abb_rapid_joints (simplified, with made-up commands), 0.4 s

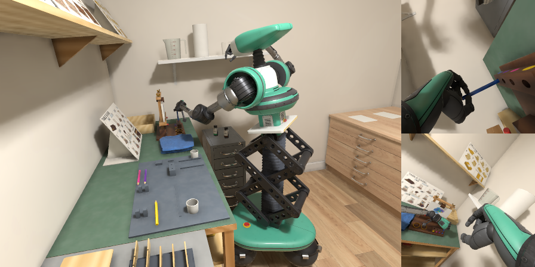R joints -10 86 78 136 104 -71 28, 363 -223 1244, 45 22 -86, 78 37 50, 9, tips 15 29 125, 15 64 126, 7 43 74, -10 40 66, -22 39 60. L joints 64 0 -44 48 79 -23 -126, 760 -88 894, 94 -15 -29, 17 99 1, 0, tips 18 -36 106, 19 -55 108, 6 -44 67, -10 -41 60, -20 -38 54. Torso joints 212. Base. Camera -416 1211 1315, 56 -75 -34, -82 -57 -8
T_ROB_R: MoveAbsJ [-10.2,86.0,78.3,135.7,103.6,-70.7,28.0], v10, fine, tool0;
T_ROB_R: g_MoveTo 8.9;
T_ROB_R: Set_thumb [15.0,29.5,124.5];
T_ROB_R: Set_index [15.4,63.8,125.5];
T_ROB_R: Set_middle [6.7,43.1,74.1];
T_ROB_R: Set_ring [-9.7,40.2,65.8];
T_ROB_R: Set_little [-21.6,39.2,59.6];
T_ROB_L: MoveAbsJ [64.1,-0.1,-44.0,47.9,78.5,-23.4,-125.7], v10, fine, tool0;
T_ROB_L: g_MoveTo 0.0;
T_ROB_L: Set_thumb [17.7,-36.1,106.2];
T_ROB_L: Set_index [18.6,-55.4,108.0];
T_ROB_L: Set_middle [6.3,-43.5,67.0];
T_ROB_L: Set_ring [-9.7,-41.1,59.7];
T_ROB_L: Set_little [-20.4,-38.1,54.3];
Set_torso [211.6];
Set_base [0.0,0.0,0.0];

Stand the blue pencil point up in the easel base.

T_ROB_R: Set_thumb [14.9,29.3,124.5];
T_ROB_R: Set_index [15.1,64.0,125.8];
T_ROB_R: Set_middle [6.6,43.0,74.1];
T_ROB_R: Set_ring [-10.5,39.9,65.8];
T_ROB_R: Set_little [-21.3,38.5,59.6];
T_ROB_L: MoveAbsJ [63.5,-0.6,-43.4,46.9,79.9,-23.1,-128.4], v30, fine, tool0;
T_ROB_L: g_MoveTo 0.4;
T_ROB_L: Set_thumb [18.4,-38.4,105.0];
T_ROB_L: Set_index [18.6,-52.2,106.6];
T_ROB_L: Set_middle [6.3,-43.6,67.2];
T_ROB_L: Set_ring [-9.9,-41.2,59.5];
T_ROB_L: Set_little [-19.9,-38.0,54.5];
